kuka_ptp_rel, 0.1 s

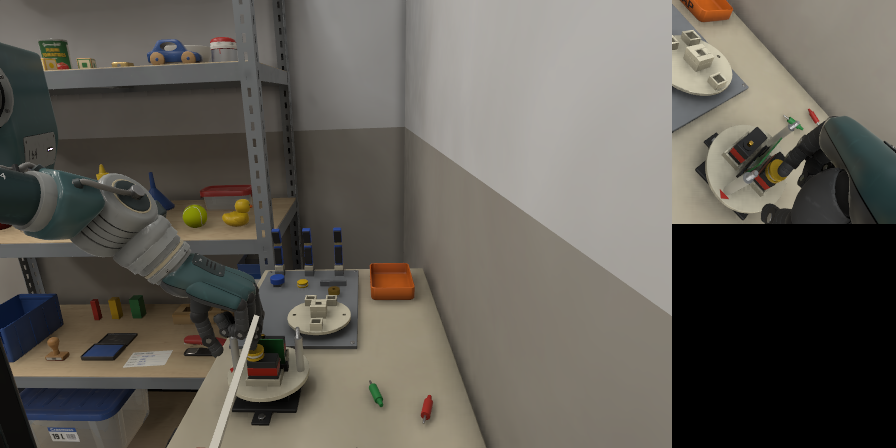R joints 45 93 -79 134 24 -47 77, 383 -306 91, 3 0 -100, 100 -9 3, 17, tips 15 24 125, 15 68 126, 7 44 74, -10 40 66, -21 39 60. Torso joints 813. Base. Camera 389 -793 397, 26 92 -30, 96 -29 -4

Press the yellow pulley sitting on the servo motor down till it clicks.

PTP_REL {A1 0.22, A2 -0.12, A3 0.40, A4 0.30, A5 1.42, A6 -0.88, A7 -0.97}
GRIP(21.5)
